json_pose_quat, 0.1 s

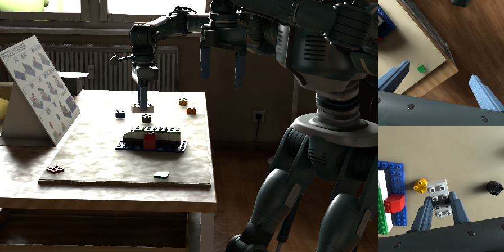R 387 -369 97, 0 0 -100, -40 -91 0, 30. L 444 57 254, 0 0 -100, 0 100 0, 110. Base. Camera 1402 1174 520, -59 -77 -25, -79 61 2
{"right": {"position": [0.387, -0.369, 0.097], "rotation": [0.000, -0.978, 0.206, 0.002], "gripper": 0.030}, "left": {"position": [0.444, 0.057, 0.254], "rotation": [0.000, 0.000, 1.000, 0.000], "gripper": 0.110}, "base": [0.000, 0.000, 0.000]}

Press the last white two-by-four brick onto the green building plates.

{"right": {"position": [0.399, -0.317, 0.101], "rotation": [0.003, -0.965, 0.264, 0.004], "gripper": 0.000}}
